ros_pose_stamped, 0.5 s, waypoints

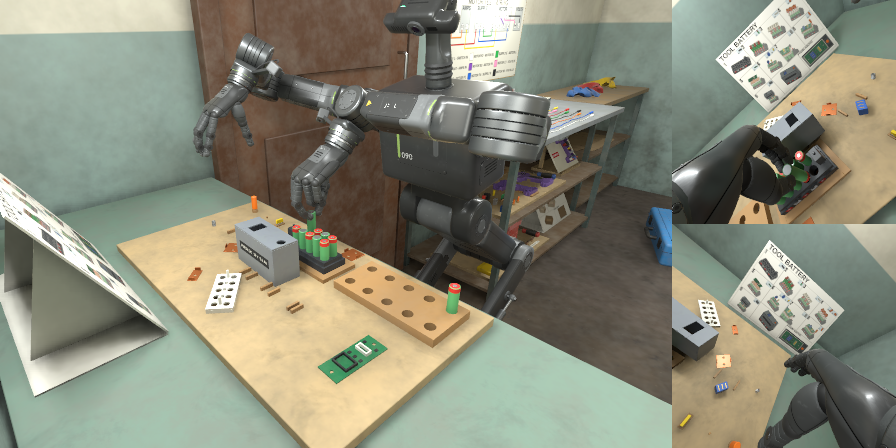R 488 -269 211, 0 0 -100, 100 0 0, 96, tips 15 -12 123, 21 106 124, 4 106 125, -13 107 122, -28 104 102. L 460 -3 122, 0 0 -100, -99 14 0, 10, tips 15 -33 124, 23 -60 125, 6 -57 125, -10 -42 56, -22 -42 51. Base. Camera 952 608 468, -61 -67 -43, -74 68 -1
right_pose: {position: {x: 0.4879, y: -0.2694, z: 0.2106}, orientation: {x: -0.707, y: -0.707, z: 0.001, w: 0.001}}
right_gripper: {position: 0.0960}
right_thumb: {thumb_x: 0.0150, thumb_y: -0.0120, thumb_z: 0.1231}
right_index: {index_x: 0.0211, index_y: 0.1056, index_z: 0.1242}
right_middle: {middle_x: 0.0040, middle_y: 0.1063, middle_z: 0.1253}
right_ring: {ring_x: -0.0125, ring_y: 0.1067, ring_z: 0.1216}
right_little: {little_x: -0.0281, little_y: 0.1044, little_z: 0.1022}
left_pose: {position: {x: 0.4602, y: -0.0029, z: 0.1218}, orientation: {x: -0.657, y: 0.754, z: -0.002, w: 0.001}}
left_gripper: {position: 0.0102}
left_thumb: {thumb_x: 0.0147, thumb_y: -0.0334, thumb_z: 0.1243}
left_index: {index_x: 0.0235, index_y: -0.0600, index_z: 0.1251}
left_middle: {middle_x: 0.0059, middle_y: -0.0571, middle_z: 0.1251}
left_ring: {ring_x: -0.0097, ring_y: -0.0422, ring_z: 0.0560}
left_little: {little_x: -0.0218, little_y: -0.0420, little_z: 0.0508}
base: {forward: 0.0000, left: 0.0000, turn_left: 0.000}

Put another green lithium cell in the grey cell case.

right_pose: {position: {x: 0.4878, y: -0.2695, z: 0.2106}, orientation: {x: -0.707, y: -0.707, z: 0.001, w: 0.001}}
right_thumb: {thumb_x: 0.0149, thumb_y: -0.0120, thumb_z: 0.1231}
left_pose: {position: {x: 0.4623, y: -0.0011, z: 0.1171}, orientation: {x: -0.657, y: 0.754, z: 0.005, w: 0.000}}
left_gripper: {position: 0.0000}
left_thumb: {thumb_x: 0.0155, thumb_y: -0.0435, thumb_z: 0.1213}
left_index: {index_x: 0.0224, index_y: -0.0542, index_z: 0.1232}
left_middle: {middle_x: 0.0057, middle_y: -0.0530, middle_z: 0.1232}
left_ring: {ring_x: -0.0099, ring_y: -0.0418, ring_z: 0.0564}
left_little: {little_x: -0.0212, little_y: -0.0412, little_z: 0.0514}
base: {forward: -0.0001, left: 0.0000, turn_left: 0.000}
